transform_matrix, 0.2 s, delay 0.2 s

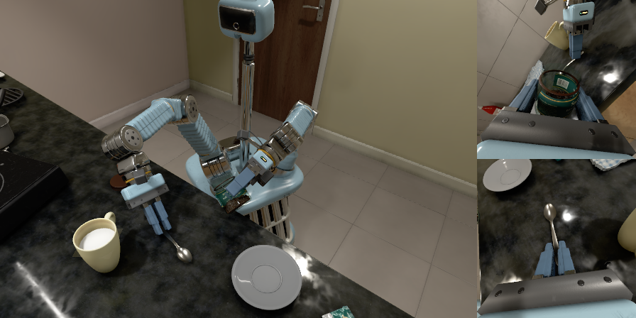R 462 -556 18, 66 10 -74, 15 -99 0, 12. L 499 -387 82, 24 -93 -28, -52 12 -85, 70. Camera 964 -658 611, -67 42 -62, 52 86 2
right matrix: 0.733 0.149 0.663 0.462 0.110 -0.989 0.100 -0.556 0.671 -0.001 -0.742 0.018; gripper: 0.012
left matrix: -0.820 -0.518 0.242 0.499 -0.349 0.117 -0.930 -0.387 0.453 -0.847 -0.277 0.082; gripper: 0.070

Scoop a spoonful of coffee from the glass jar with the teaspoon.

right matrix: 0.737 0.149 0.660 0.460 0.110 -0.989 0.101 -0.554 0.667 -0.001 -0.745 0.026; gripper: 0.000
left matrix: -0.842 -0.476 0.256 0.499 -0.356 0.131 -0.925 -0.388 0.407 -0.870 -0.280 0.082; gripper: 0.061
